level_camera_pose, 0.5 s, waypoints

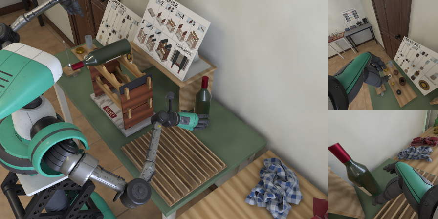R 137 1091 1048, 31 58 75, 93 -2 -37, 96, tips 15 -12 123, 21 104 125, 4 106 125, -13 106 122, -28 104 102. L -432 849 1543, 31 91 26, 48 8 -87, 20, tips 15 -29 124, 21 -65 126, 4 -64 125, -13 -65 122, -27 -67 110. Base. Camera 2087, 0 71 70, 100 0 0
R534773512531558575593498463096t500500500i500500500m500500500r500500500l500500500 L392712636531591526548508413020t500500500i500500500m500500500r500500500l500500500 B500500500

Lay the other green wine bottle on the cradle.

R536775514532558575593498462096i500502499m500500499 L392712636531592525548508413020m500501500l500501500
